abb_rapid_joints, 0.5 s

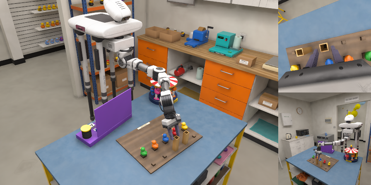R joints -5 90 87 53 -73 -77 -44, 953 -248 962, 37 -3 -93, -8 -100 -1, 42. Torso joints 672. Base. Camera 1500 -1070 1846, -61 60 -52, 70 72 0
MoveAbsJ [-5.5,90.2,87.2,53.0,-73.2,-76.7,-44.1], vmax, fine, tool0;
g_MoveTo 42.3;
Set_torso [672.0];
Set_base [0.0,0.0,0.0];

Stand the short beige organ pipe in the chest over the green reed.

MoveAbsJ [-4.3,88.4,87.2,50.3,-72.2,-74.5,-42.9], vmax, fine, tool0;
g_MoveTo 19.3;
Set_base [0.0,-0.1,0.0];
